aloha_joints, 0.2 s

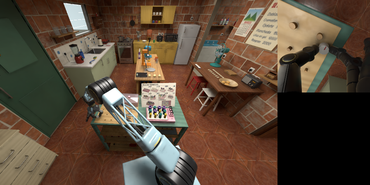R joints -35 60 -1 74 1 47 -57, 734 463 897, 0 0 -100, -2 100 0, 23, tips 0 -23 175, 30 106 171, 0 22 177, -30 102 173. Torso joints 606. Base. Head -15 41. Camera 22 182 1766, 73 -20 -65, -27 -96 0
[-0.610, 1.043, -0.014, 1.285, 0.017, 0.815, -1.001, 0.15, 0.000, -0.023, 0.175, 0.030, 0.106, 0.171, 0.000, 0.022, 0.177, -0.030, 0.102, 0.173, 0.606, 0.000, 0.000, 0.000, -0.268, 0.708]

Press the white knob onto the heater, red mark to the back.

[-0.607, 0.999, -0.020, 1.317, 0.023, 0.828, -0.977, 0.05, 0.000, -0.002, 0.166, 0.030, 0.100, 0.174, 0.000, -0.009, 0.163, -0.030, 0.099, 0.174, 0.606, 0.000, 0.000, 0.000, -0.268, 0.708]
